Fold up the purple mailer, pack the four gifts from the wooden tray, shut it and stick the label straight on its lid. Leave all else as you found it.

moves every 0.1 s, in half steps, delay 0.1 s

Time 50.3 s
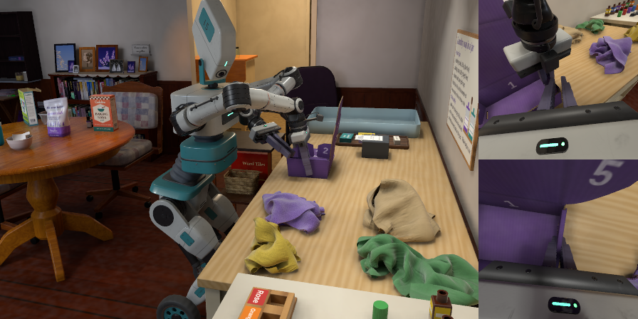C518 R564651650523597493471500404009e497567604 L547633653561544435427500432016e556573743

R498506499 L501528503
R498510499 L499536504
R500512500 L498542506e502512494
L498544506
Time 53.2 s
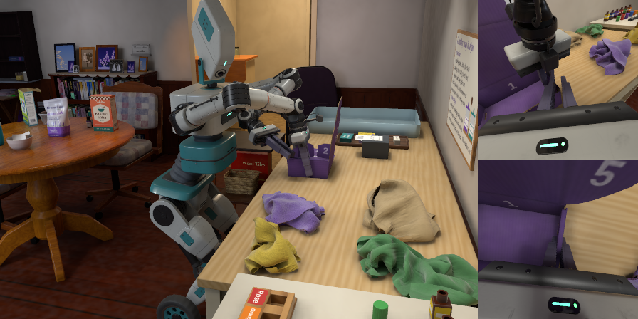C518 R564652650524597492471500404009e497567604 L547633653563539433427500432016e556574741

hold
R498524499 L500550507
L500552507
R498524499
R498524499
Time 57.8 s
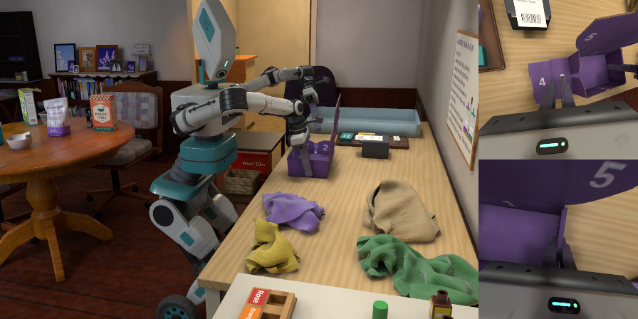C518 R564652650525597500471508405009e494569600 L586628729514588455471461413012e540582824

R499500497516500494500 L525518581471498512500
R499500497518500495500 L524520573467498510500
R499500497514500497500 L514534540476500508500
R500500500509500497500 L501546503485500504500
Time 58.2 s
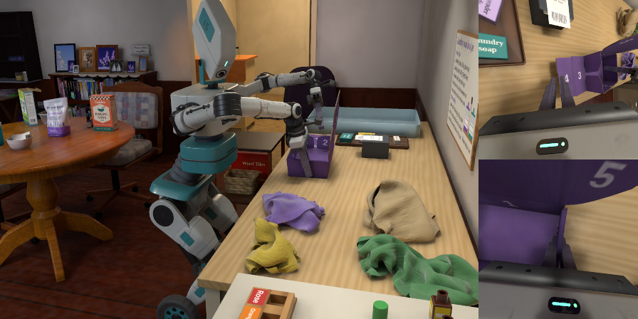C518 R564652650529595511472519406009e489573594 L592631747506578438477440423012e530591833

L492552476492500502500
R500500500503500499500 L487552462494500501500
L487548458
R501500498500500500500 L487538458
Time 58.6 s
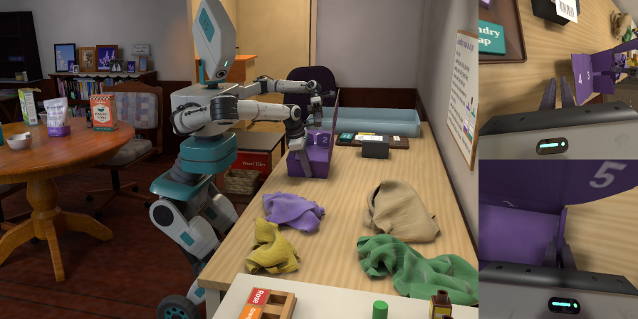C518 R564652650530594515472524407009e487574592 L591642743503572431479433429012e529594834

R500500500491500503500 L488508463
R501500503479500506500 L490480467
R502500504474500507500 L490466465
R501500506476500508500 L487466458
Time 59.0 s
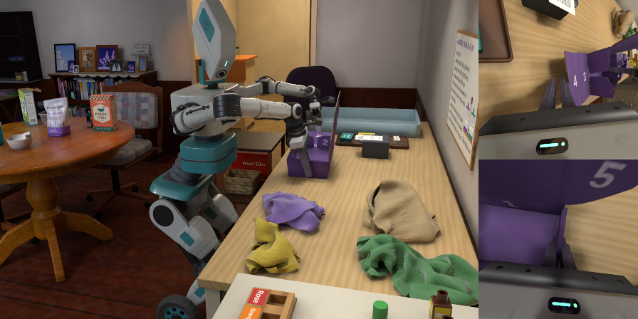C518 R564652650527596508471516406009e490572596 L589644736504572431479433429011e531594833

R501500506482500505500 L488476463
R499500504489500502500 L490484472e511488491
R501500503 L494492484e506488494
hold
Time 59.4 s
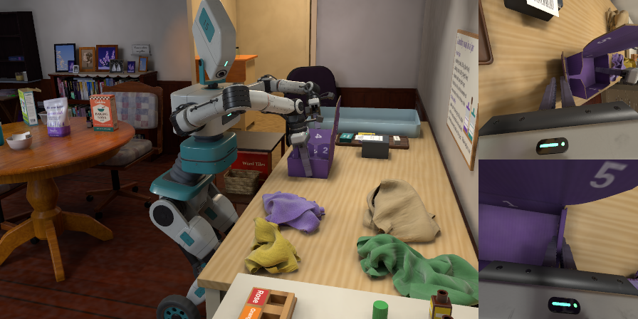C518 R564652650523597493471500404009e497568603 L587639728503572431479433429012e534592830

hold
hold
L498496489499500502539
L494490477496500502500
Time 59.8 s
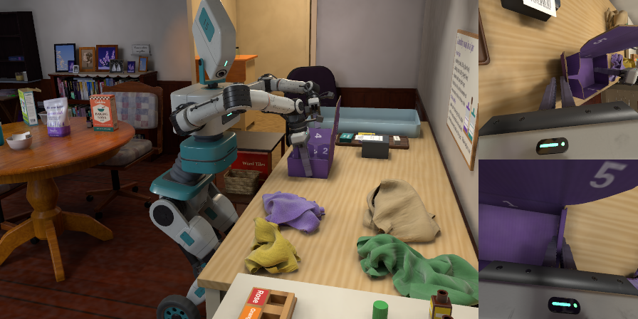C518 R564652650523597493471500404009e497568603 L586639727504572431479433429012e534591830

L488488463494500501500
L484492451492500502500
L483500446492500502500
L483506446493500503500
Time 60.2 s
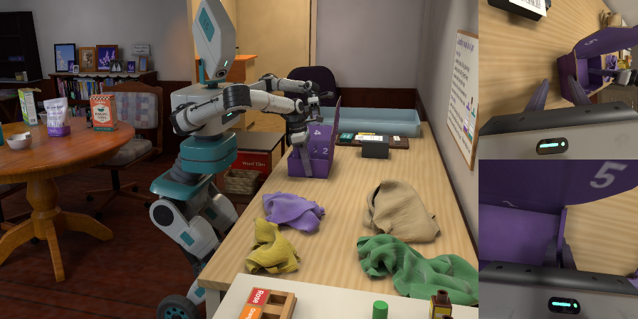C518 R564652650523597493471500404009e497568603 L584636721503569428480430432050e536591828

R501500503500500500500 L485506450500500500500
L486504452509500497500
L487502455521502494500
L487500458527502492500e541454446
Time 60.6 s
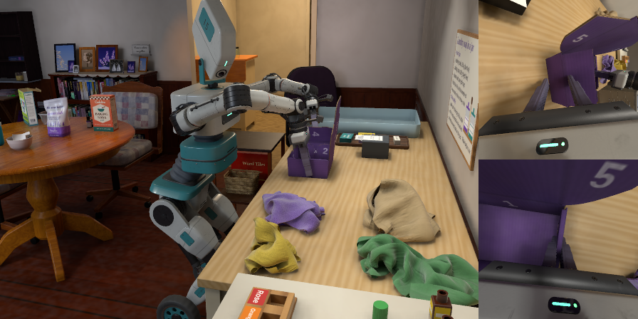C518 R564652650523597493471500404009e497568604 L581637710503570428480430431050e542589823

L488498461531500489500e539444437
L491504470537500488500e538440424
L495506482541500489500
L498508492542500487500
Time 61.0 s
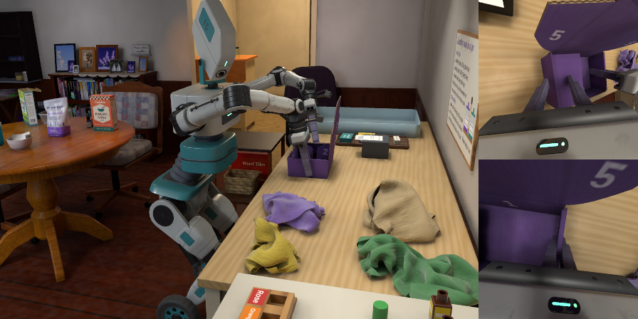C518 R564652650523597493471500404009e497568604 L579637702508584446475449417050e550578810

L499512497542500487500
L500516500544500488500
R500500500 L500518500542500487500
L501522498538500487500
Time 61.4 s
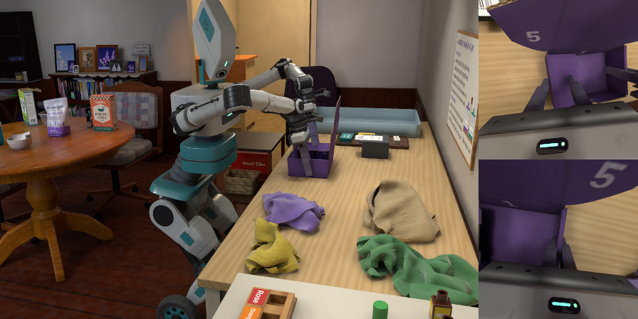C518 R564652651523597493471500404009e497568604 L578639701516596475472480406051e555567791

L503534499524500492500
L504546501
L503554502e508514488
L504552501500500500500
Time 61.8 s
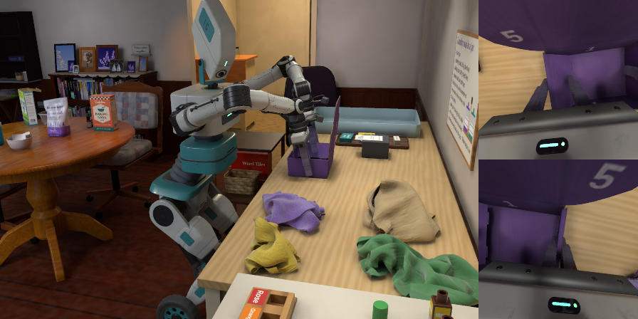C518 R564652651523597493471500404009e497568604 L579645700522597493471500404051e557564778

L502530501
L502510501
hold
hold
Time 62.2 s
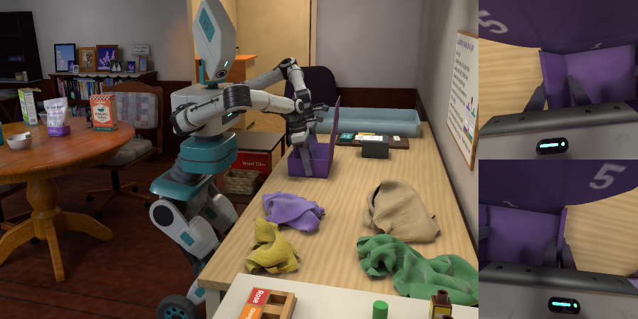C518 R564652651523597493471500404009e497568604 L579652700522597493471500404051e558566777

L501500506500500500460
L503500509500500500460
L504500512500500500460
L503498509500500500490
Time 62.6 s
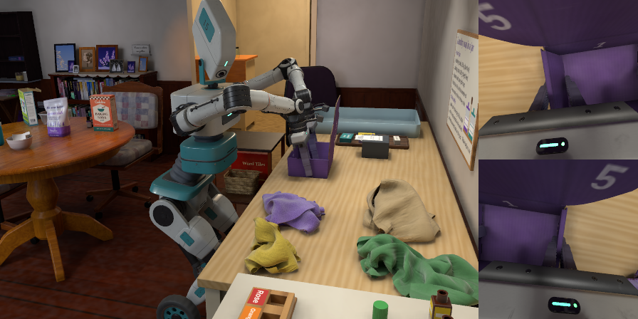C518 R564652650523597493471500404009e497568604 L580652702522597493471500404030e558567778

L501500506500500500490
L502500508503500499490
L503500509503500499480
L503500509
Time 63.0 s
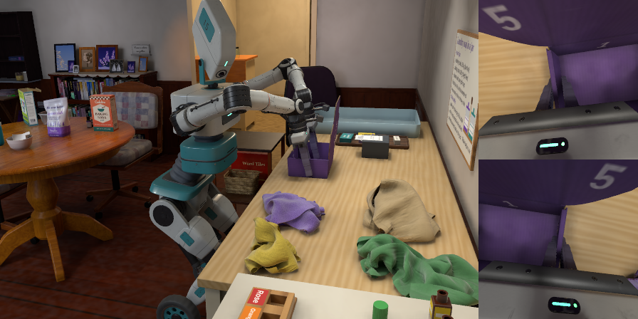C518 R564652651523597493471500404009e497568604 L580652704522597493471500404015e558567780

hold
hold
L500500500500500500500
hold
L500500500500500500497
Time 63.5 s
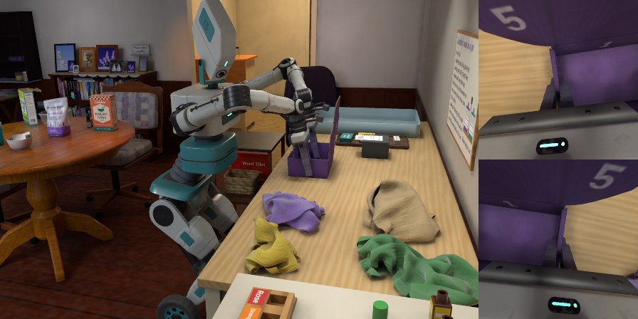C518 R564652651523597493471500404009e497568604 L581652704522597493471500404009e558567781

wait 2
R500502500500500500507
R500500500
R497488501
R492470502
R488446504e481470500
R485432504
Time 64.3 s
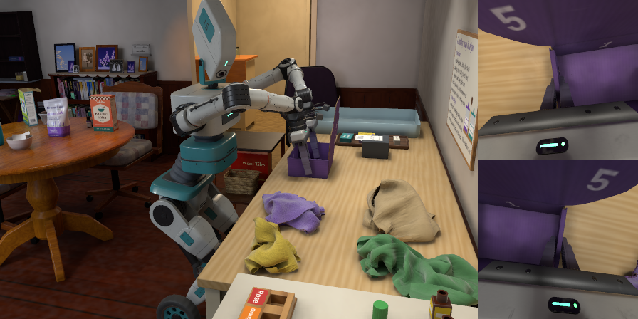C518 R563649651523597493471500404016e496567603 L581652704522597493471500404009e558567781

R483428508
R484434513501496496500
R490456534499490483500
R497478555499482468500
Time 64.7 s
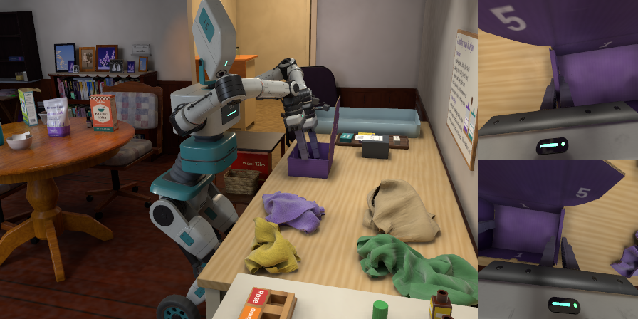C518 R560634653525597494472501404016e491560603 L581652704522597493471500404009e558567781

R502492573499478458500
R502496580498476456500
R500498584498474456500e510484521
R500496584499474454500e518488527
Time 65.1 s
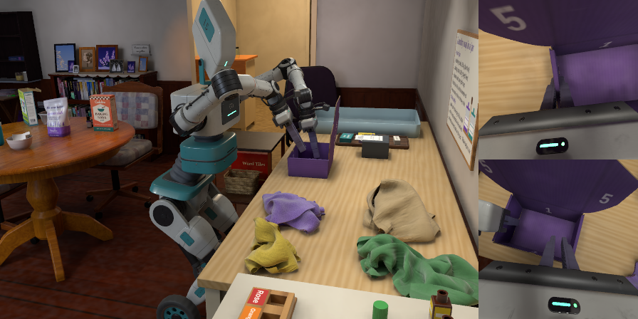C518 R560631667552585498488505401016e490556605 L580652704522597493471500404009e558567781

R500496584499474454500e532500531
R500496584499474454500e547514538
R500494584501474455500e557524545
R500492584500476460500e561530553
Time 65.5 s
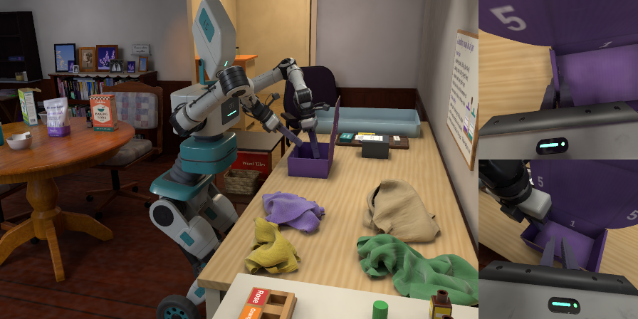C518 R560630686577563510509504401016e497556612 L580652704522597493471500404009e558567781

R507494579500484471500e557526562
R516500570501492484500e548520565
R522504565e537514563
R523508559e530514556
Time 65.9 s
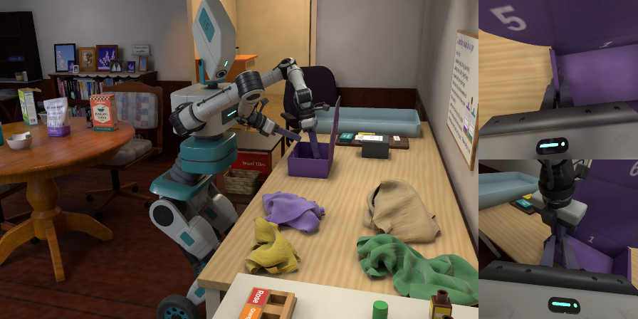C518 R561630703587545520522500402016e509561625 L581652705522597493471500404009e558567781

R515518539e522516539
R506526516
R502530504
R498538499
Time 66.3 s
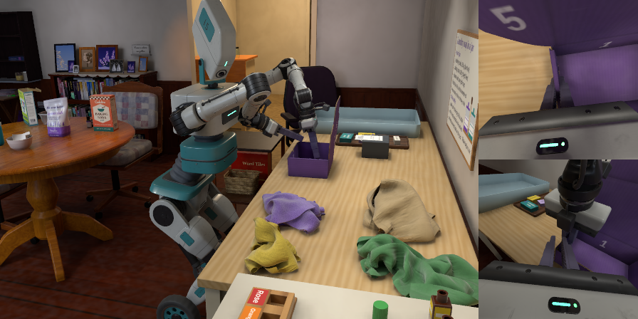C518 R565633712588543520522500403016e514564634 L581652705522597493471500404009e558567781

R496540495
hold
hold
R497540493 L500504500
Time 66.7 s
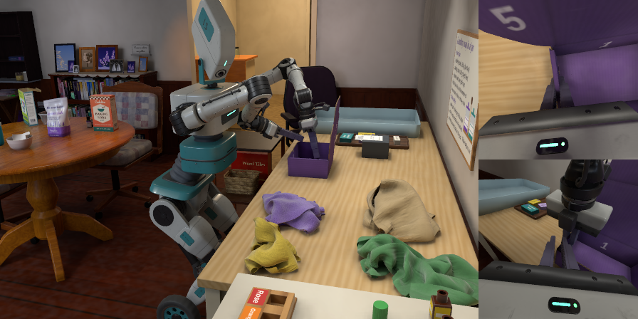C518 R565633712590539521523500403015e516567636 L581652705522597494471500404009e558567781

R497542493 L500508500
R497544493 L500512500
R497546493 L500514500
R497546493 L500518500500500500507
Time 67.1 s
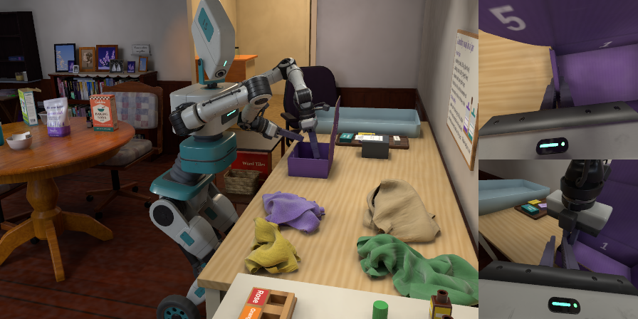C518 R565633712590538521523500403016e516567636 L581652705522597494471500404009e558567781

R497546493 L500520500
hold
hold
hold
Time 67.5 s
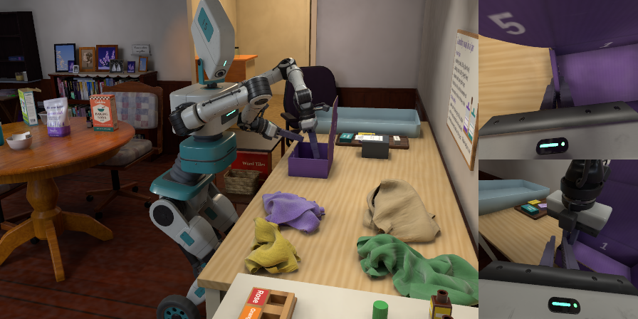C518 R565633712590538521523500403016e516567636 L581653705522597494471501404009e558567781

L499518502499500502507
hold
hold
R497530498 L498506499502500501517
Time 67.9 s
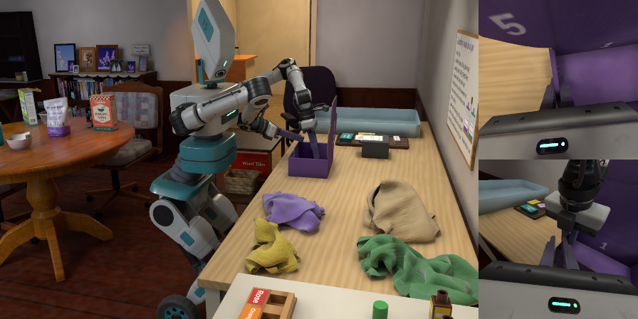C518 R565633712590538520522500403016e516568636 L581653704523597493471500404009e558568781

R496516499e492486494 L498498499
R496514499498498513500 L503494499
L502496501
hold
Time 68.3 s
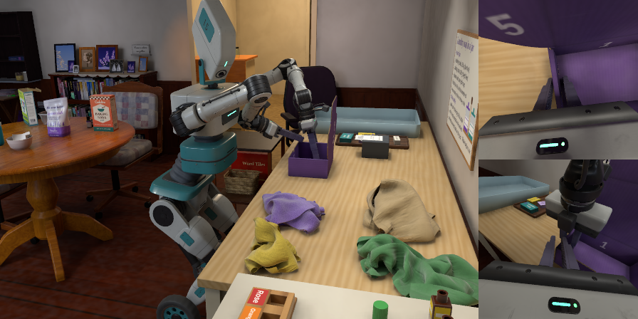C518 R565633712589541520523500403016e515565635 L580653704523597494471500404026e558567781

L500498500
L502486501
L503470499
L503450499
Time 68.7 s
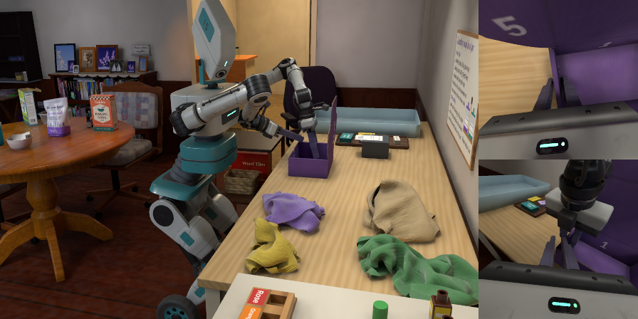C518 R565633712588542521523500403016e515565635 L580651705523597493471500404026e558567781

R498512499 L500432500
R498502499 L502424501
R498488496 L503428499
R495472482 L501444498
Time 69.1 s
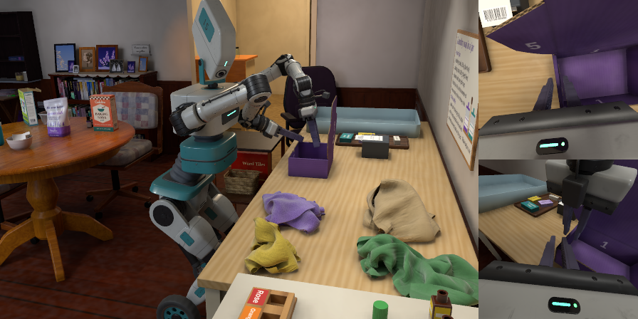C518 R564633712588543521523500403016e515565635 L581637705523597493471500404026e555562783

R487462465 L500462500e489480498
R478470435501502503500e455470434 L500480500
R474480413500506507500e442474418
R484492405500512519500e433474420
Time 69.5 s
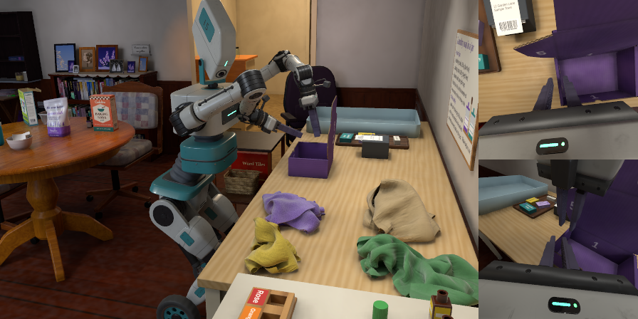C518 R562627704587545520523500403016e508559625 L581628705523597493471500404026e553558783

R495500410499520531500e433472434
R503504413501526539500e439472455
R506506418502528544500
R506504418501530546500
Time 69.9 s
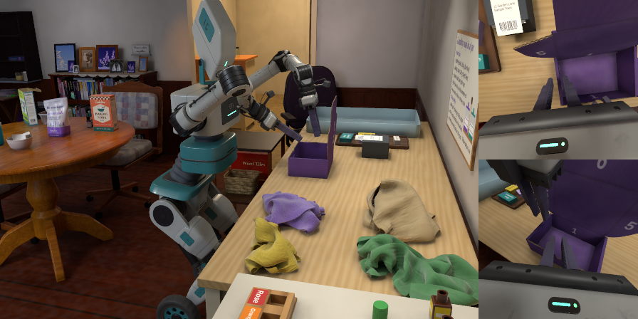C518 R560626684578562509509504400016e493554610 L581628704523597493471500404026e553558783

R504506418501530549500
R503506420501530549500
R500504423501530546500
R499502440500524536500
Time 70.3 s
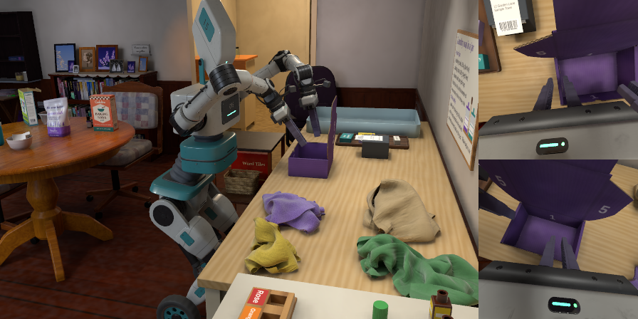C518 R561627666552585496485504401016e488553606 L581628704523597493471500404026e553558783

R499502458500516526500
R498502477500508514500
hold
hold
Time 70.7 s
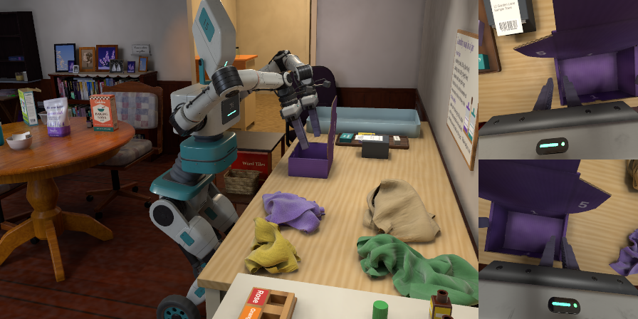C518 R561627656533594491472501404016e490555606 L581628704523597493471500404026e553558783

hold
B500500496
B500500483
B500500465
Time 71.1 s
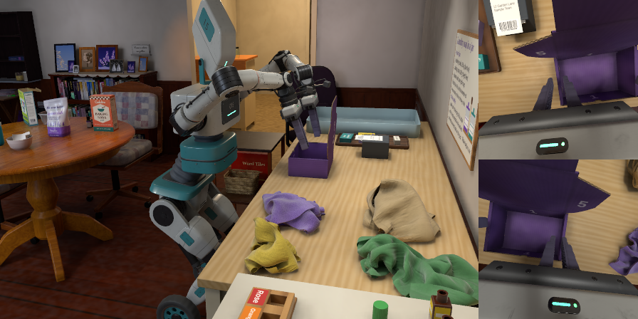C518 R561627656532594491471500404016e489555606 L581628704523597493471500404026e553558782

R499500497 L499500497 B500500450
R499500497500502500500 B500500441
L499500497 B500500438
B500500443
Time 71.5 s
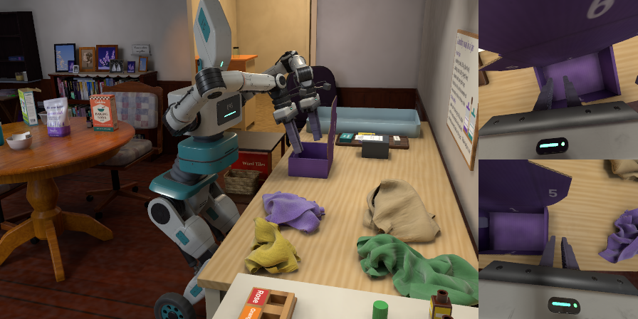C518 R551627642531594486458500409016e474554602 L578628687521597490458500409026e561558768

B500500454
L501500503 B500500470
B500500487
R502500504 L502500504
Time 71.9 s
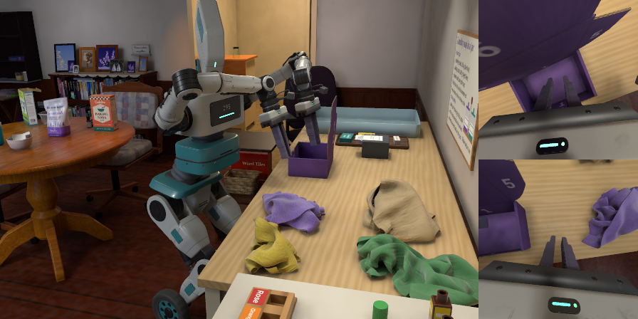C518 R539627629529594482445500417016e457554601 L572628669520597488445501416026e568558752

hold
hold
hold
R511494502501494503500 L506496516500500500540
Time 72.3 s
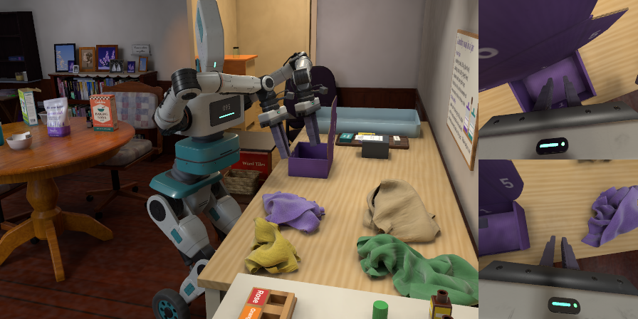C518 R540627629528594481445500417016e457554601 L572628669520597487445500417026e568558752

R526488505503484507500 L514492540500498500540
R541482508505476511500 L528492574498496499540
R548476508506472513500 L537498599499494497540
R547468502506472513500 L541500611499494497540
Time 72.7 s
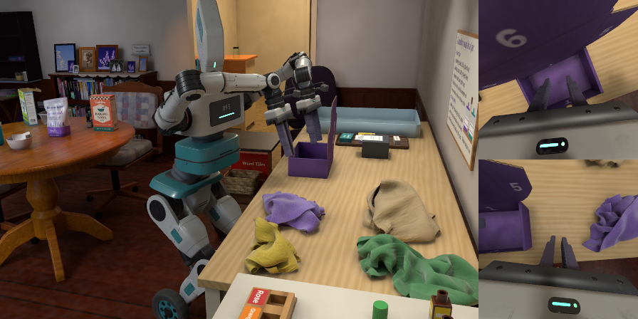C518 R545624629526596486454500411016e462556602 L576627678521597487446500416052e569559762

R538460489507476512500 L543502612499494497540e488534612
R523450472505484511500 L545502609499494497540e480538607
R513442458502492511500 L549502607499494497529e476548602
R507438450502498511500 L555504606499494497500e474554590
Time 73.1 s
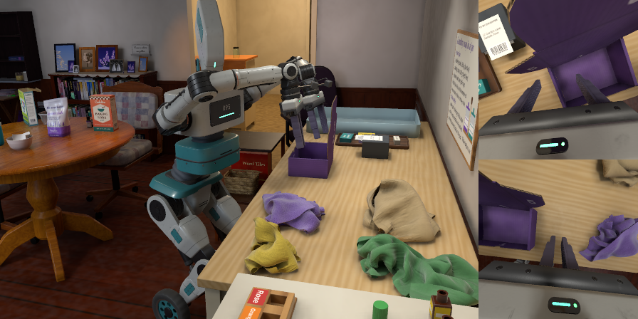C518 R553615627518598495470500405016e470557606 L585627702523596486450500413103e566567786

R502436446502500511500 L559506604499494497500
R500448452502500508500 L561506603501494496500
R500462467501500506500 L564506602501494496500
R502480482 L565508601499494497500
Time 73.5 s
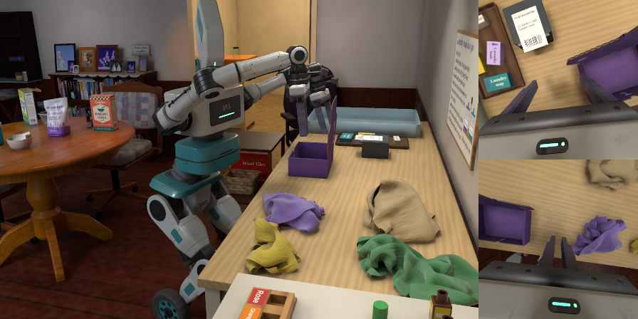C518 R553602616510600497471500404016e475556611 L598628725526595486454500411110e560580805

L566508599499494497500
L566508599502494497500
L566508599501494496500
L566508599499494497500
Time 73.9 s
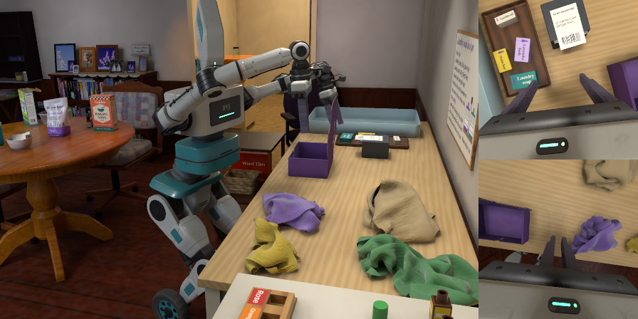C518 R554600614508600498471500404016e476555613 L612630747528595486457500410110e553591815

L564506595499494497500
L552506578501494496500
L537504556
L522500529
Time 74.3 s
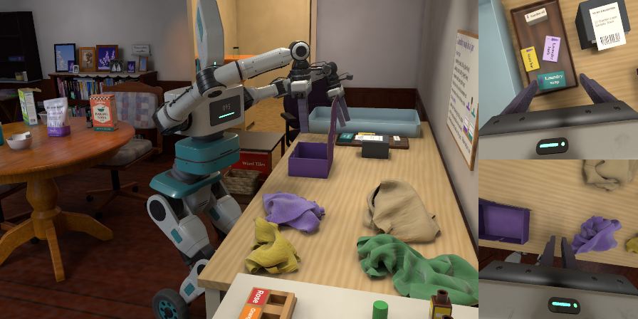C518 R554600614509600497471500404016e476555613 L625632767530594486461499408110e549596818

L507500507
hold
hold
hold
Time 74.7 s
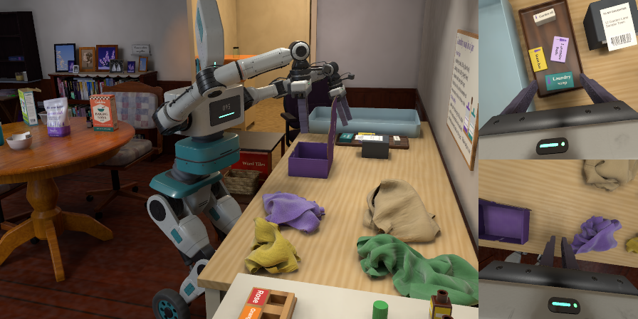C518 R554600614509600497471500404016e476555613 L628632771531594487461500408110e549597818

hold
L500512500500498500500
L500526500
L500542500500498500500
